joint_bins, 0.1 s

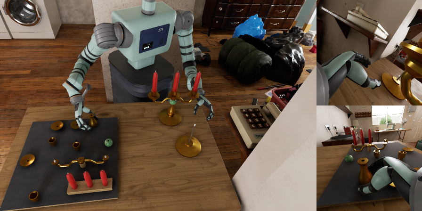R joints -40 10 42 133 78 -56 47, 234 -453 31, 60 44 -67, 59 -81 0, 51, tips 13 8 105, 18 71 106, 3 71 105. L joints 18 12 -32 108 -1 -45 120, 514 -3 66, 45 -84 -30, -88 -47 0, 52, tips 13 -7 105, 18 -72 105, 4 -72 105. Torso joints 257. Base. Camera 884 -623 790, -53 47 -71, 61 79 7

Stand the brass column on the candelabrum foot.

128 128 128 128 128 128 128 163 128 128 128 128 128 128 128 128 128 128 128 128 128 128 128 128 164 128 128 128 128 128 128 128 128 128 128 128 128 128
